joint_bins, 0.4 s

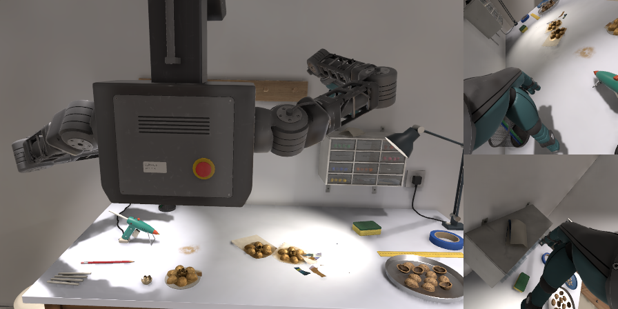R joints 125 60 -112 82 67 -102 89, 577 -518 1226, 1 -1 -100, 25 -97 1, 96, tips 15 -18 120, 21 108 123, 4 111 123, -12 111 119. L joints 48 56 -59 94 97 -67 -62, 503 240 889, 1 4 -100, -4 100 4, 96, tips 15 11 123, 21 -104 125, 4 -105 125, -12 -105 122. Torso joints 375. Base. Camera -762 -145 1395, 97 4 -25, 4 -100 2

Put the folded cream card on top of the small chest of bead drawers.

done
